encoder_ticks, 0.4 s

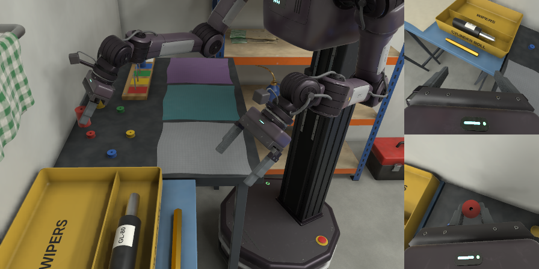R joints 31 6 -19 76 -13 -69 32, 699 -135 901, 57 0 -82, 0 -100 0, 35. L joints -24 -8 18 136 -34 -63 17, 441 262 934, 71 0 -71, 0 -100 0, 110. Torso joints 757. Base. Camera 773 734 1422, -38 -72 -58, -89 46 1
2405,2118,1831,2908,1898,1258,2413,35,1771,1958,2256,3599,1662,1328,2242,110,757,0,0,2048

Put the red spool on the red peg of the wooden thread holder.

2303,2148,1914,3092,1873,1161,2419,32,1771,1959,2255,3599,1664,1327,2242,110,757,0,0,2048
